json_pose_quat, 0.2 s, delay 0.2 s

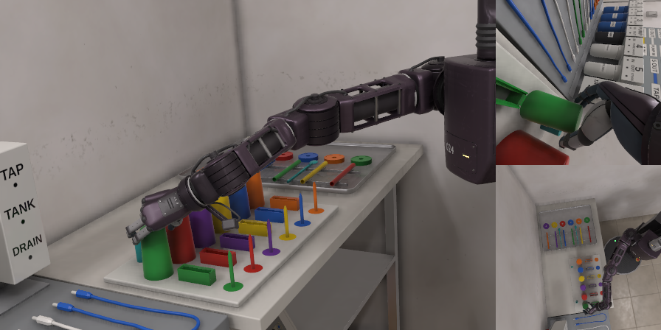R 721 -35 100, 27 -74 -62, 94 35 0, 61, tips 12 0 104, 20 74 106, 5 73 106, -9 35 48, -19 35 43. Base. Camera 734 1110 555, -17 -94 -29, -98 20 -9
{"arm": {"position": [0.721, -0.035, 0.100], "rotation": [0.357, 0.515, 0.738, -0.250], "gripper": 0.061, "thumb": [0.012, 0.000, 0.104], "index": [0.020, 0.074, 0.106], "middle": [0.005, 0.073, 0.106], "ring": [-0.009, 0.035, 0.048], "little": [-0.019, 0.035, 0.043]}, "base": [0.000, 0.000, 0.000]}

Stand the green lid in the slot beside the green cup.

{"arm": {"position": [0.685, -0.087, 0.145], "rotation": [0.334, 0.493, 0.763, -0.252], "gripper": 0.073, "thumb": [0.012, -0.004, 0.104], "index": [0.020, 0.082, 0.105], "middle": [0.005, 0.083, 0.106], "ring": [-0.009, 0.034, 0.054], "little": [-0.018, 0.033, 0.048]}}
